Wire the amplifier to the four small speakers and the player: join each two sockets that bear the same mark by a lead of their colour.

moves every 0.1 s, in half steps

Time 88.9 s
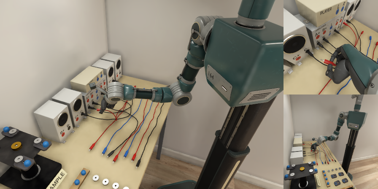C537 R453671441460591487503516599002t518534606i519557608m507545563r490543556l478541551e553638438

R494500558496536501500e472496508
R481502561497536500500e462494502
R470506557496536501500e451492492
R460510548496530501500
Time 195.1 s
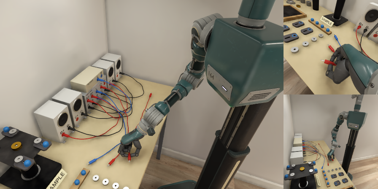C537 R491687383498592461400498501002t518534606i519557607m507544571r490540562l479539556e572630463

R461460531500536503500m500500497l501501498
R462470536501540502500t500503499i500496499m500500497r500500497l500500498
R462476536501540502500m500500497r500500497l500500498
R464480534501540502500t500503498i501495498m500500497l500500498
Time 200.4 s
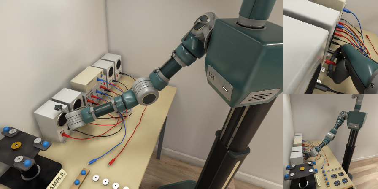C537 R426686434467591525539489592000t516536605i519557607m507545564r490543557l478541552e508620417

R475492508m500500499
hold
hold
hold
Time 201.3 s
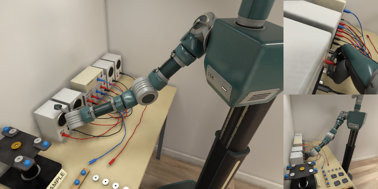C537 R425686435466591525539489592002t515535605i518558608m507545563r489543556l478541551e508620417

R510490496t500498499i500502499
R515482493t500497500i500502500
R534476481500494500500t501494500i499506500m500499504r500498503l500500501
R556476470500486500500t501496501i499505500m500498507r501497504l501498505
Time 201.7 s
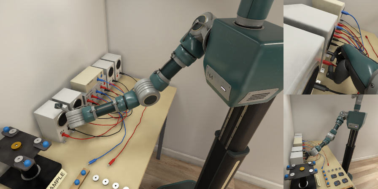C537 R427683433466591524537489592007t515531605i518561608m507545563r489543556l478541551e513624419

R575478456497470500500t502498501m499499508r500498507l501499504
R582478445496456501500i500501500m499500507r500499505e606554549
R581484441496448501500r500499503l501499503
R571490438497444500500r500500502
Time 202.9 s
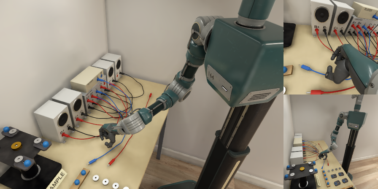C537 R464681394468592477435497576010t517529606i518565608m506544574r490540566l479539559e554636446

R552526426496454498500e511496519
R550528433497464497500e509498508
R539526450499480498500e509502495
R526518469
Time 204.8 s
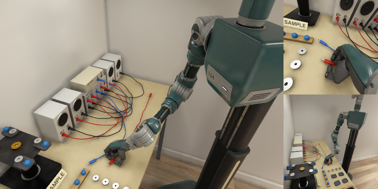C537 R474694380477592468418499557010t518530606i518565608m506544574r490540566l479539559e556637445

hold
Ri501495500
R502500499i501495500
R502498499
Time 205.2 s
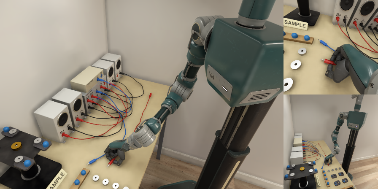C537 R474694379476592468418499557003t518534606i519559608m506544574r490540566l479539559e556637445

R503490500t500499500i500499499
R503476500t500503498i500497497m500500497r500500498l500501498
R504452510500504500500t501505497i501496497r500500497l501500497e497494518
R501432523499508498500t500502498i500498499m500500497l501501497
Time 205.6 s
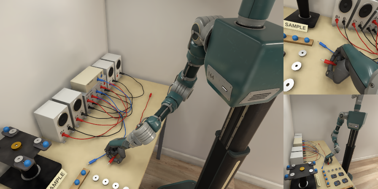C537 R474690380476592468418499558002t518534605i519558607m506544572r490540564l478539558e556636447

R502422546497514497500t500503499i500497500m500500497r500500497l501501497
R504424565496520495500t500504499i500496499m500500497r500500497
R506436580496524495500t501505498i501495498m500500497l500500498
R504450587496526495500t501506497i501494497m500500497r500500497l500500498e515484545
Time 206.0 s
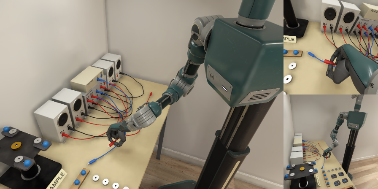C537 R474675393475592469427503568001t518534606i518558607m506544568r490540561l479540555e559634454

R505464591496528495500t501507497i501493497m500500497l500500498e517482544
R505472594496530495500t501508496m500500497r500501497l500501498e520482541
R505480594496532495500t501507497i501494497m500500497l500501498e523482536
R505484591495532497500t501504498i501497498r500501498e523482533
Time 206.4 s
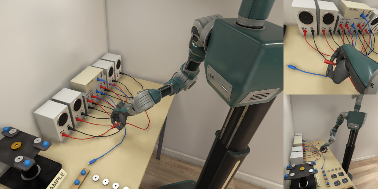C537 R475668412471591471442508581001t518535605i518557608m506544565r490541558l478541552e563630463

R504488590493532495500t500503499m500501498r500501499l500501499e525482529
R504492590493534495500e524484524
R504494590495534497500m500501500r500502499e524484522
R505496588495534497500i500497499e524486522
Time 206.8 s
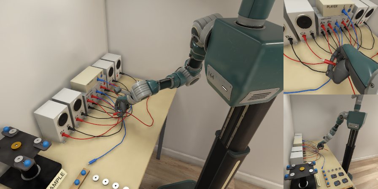C537 R475666431468591474463514592002t518534606i519558607m506545563r490542557l478542551e568627468

R504496590493534498500e523486517
R504498590493534498500e520488514
R501500589493532498500e516490512
R501500589494532500500e512492511
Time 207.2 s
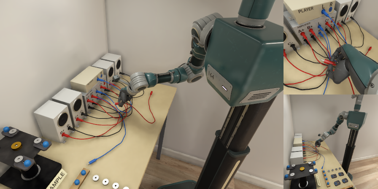C537 R476666450463590477485519597002t518534606i518558608m506545563r490543556l478542551e573625471

R496500590494532500500e508494509
R495502592494532500500e502494506
R491504593493532501500e495496507
R486506594493530501500e490496506
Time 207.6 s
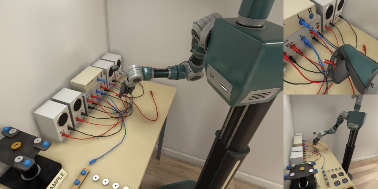C537 R474667469458589481508524597002t518534606i518558608m506545563r490543556l478542551e574623472

R480508596493528501500e480498507
R473510597496528501500e470498508
R465514594496526501500i501495498e457498508
R456518586497522503500t500504498e444498506
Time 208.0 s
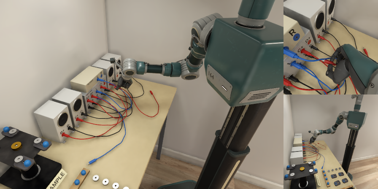C537 R469669490454588485526529592002t518534606i518558608m506545563r490543556l478542551e568623474

R450520570498516501500t500506498i501494497e440498504
R450520552t500507497i501493496e440496504
R461516528500504500500t501508497i502492496m500500499
R475510514t501508496i502491496
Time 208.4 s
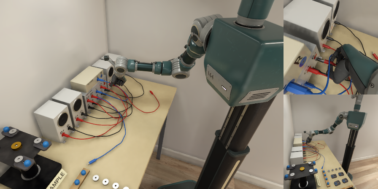C537 R458673502453587487533531589001t517535606i519557608m506545563r490543556l478542551e557623474

R490504504i501492497
Rt501505498i500495498
hold
Rm500500501
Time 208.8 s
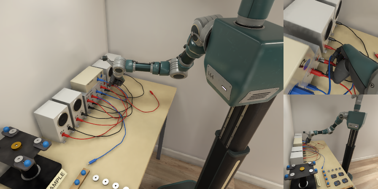C537 R457674502453587488533530589002t517534606i518557608m506545563r490543556l478542551e555623474

hold
hold
hold
R503498497
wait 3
R498500504499502496500
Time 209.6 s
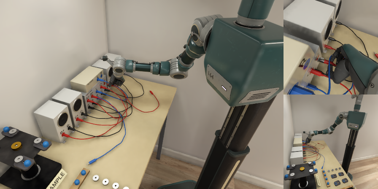C537 R457674502453587488533530589002t517534606i518557608m506545563r490543556l478542551e555623474

R494500508498504491500
R490500506
R490500504
R494498502
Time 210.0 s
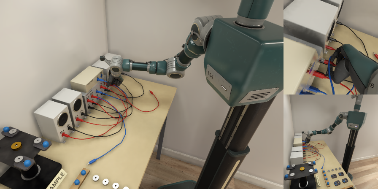C537 R455674504456589488536530588002t517534606i518557608m506545563r490543556l478542551e551622474

R497496503
hold
hold
R502498499
hold
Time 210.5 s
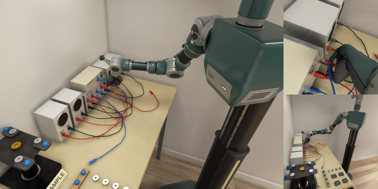C537 R454674504456589488536530588002t517534606i518557608m506545563r490543556l478542551e550622474

R500498497t501507497i501494497m500500501r499500501
R494496500t501511495i502490494l501499501
R490496501t502515492i503486491
R487494501t502517491i503485490
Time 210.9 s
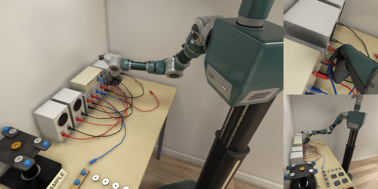C537 R453674504456589488536530588001t517535606i519557608m506545564r490543557l479541552e549622474

R484496500t503519489i504482488m500500499r500500499l500500499
R483496502t503522486i504480485l500501499
R481494503t504524484i505477483
R479494503t505526481i506475480
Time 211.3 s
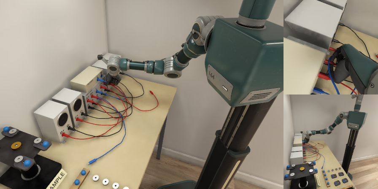C537 R451674505456589488536530588000t516536606i519557608m506545563r490543556l478542551e546621474

R479496503t506528479i507473478
R483494502r500501499
hold
Ri507472477
hold
R486496502
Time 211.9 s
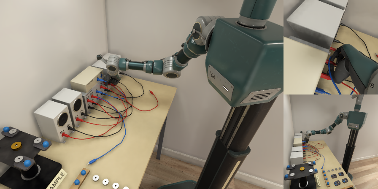C537 R451674505456589488536530588000t515537606i518558608m506545563r490543556l478542551e545621473

R496496501t505521486i505479484m500500502r500499502l500499501
R506498500t504506497i502494495m500499507r500499503l501499503
R507498499t502494501i499506499m500499507r500498508l501498507
R506496498t502492501i499508499r500499505l501498506
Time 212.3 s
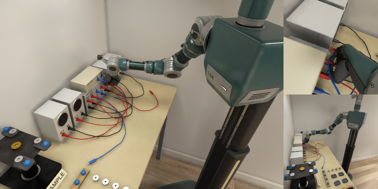C537 R451674505456589488536530588003t517534606i519560607m506544570r490541561l479540556e546622474

R509490498t501492501i498508500m500500505
R517484498i499504501m500500502r500500502l500499502
R542478493502504499500t500499500i500501501m500500502r500500502l500500502e536496514
R570476487504510499500m500500502
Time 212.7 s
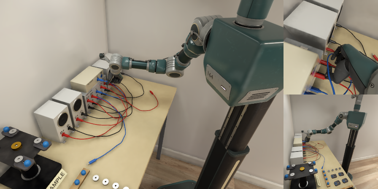C537 R456671504456589489537529588011t518528607i517566608m506544573r490541564l479539559e550621475

R605482483509520498500i500499500r500499501
R627488485512528495500r500499501
R635496494515536493500e589510484
R631506505518542490500t500501500e578508480
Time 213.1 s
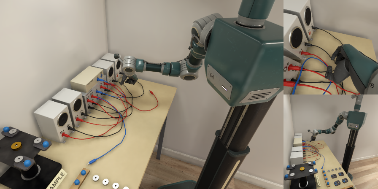C537 R482669503458591506556520580011t517529607i517565608m506543574r490540565l479539560e568624473

R628518516519544489500r500500501e567506476
R625528522518544487500e559508473
R622540524515542487500e553506473
R617552523514538488500e546506471
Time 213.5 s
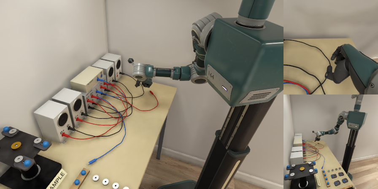C537 R507675508471592527579506561010t518529607i517565608m506543574r490540566l479539560e582625468

R604560519512532490500e539506472
R587562512508524491500e529506475
R558550506e518504484
R534536502503504497500e513500491
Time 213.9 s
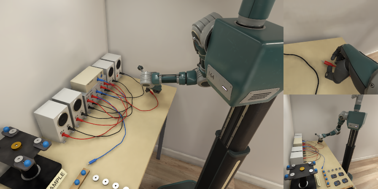C537 R523687511480591535587500550010t518529607i517565608m506543574r490540566l479539560e589626462

R513518499
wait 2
R500498497
hold
R499498498
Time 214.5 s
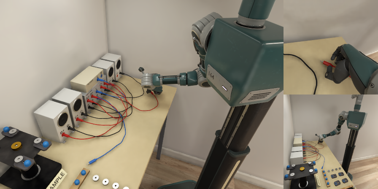C537 R524688511480591536587499550010t518529607i517565608m506543574r490540566l479539560e590626462

hold
hold
hold
R500512500500504500500
R503524503500506500500
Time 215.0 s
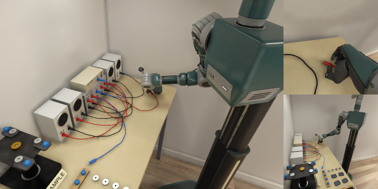C537 R524689512481591536587499549010t518529607i517565608m506543574r490540566l479539560e589626462

R501530502
R502524499500502500500
R500514497
hold
